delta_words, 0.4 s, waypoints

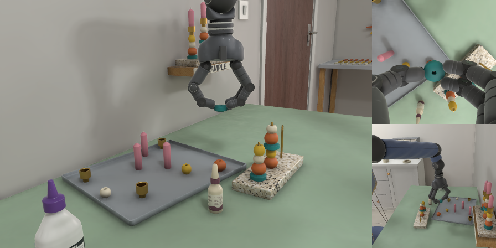R 81 186 805, 0 100 1, 100 0 3, 26, tips 0 -26 159, 15 23 160, -15 22 160. Base. Camera 343, -1 27 96, 100 4 0

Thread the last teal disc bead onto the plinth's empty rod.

R right 151 up 11 near 23 tipright 1 close 15t500502499i500497499m500498499
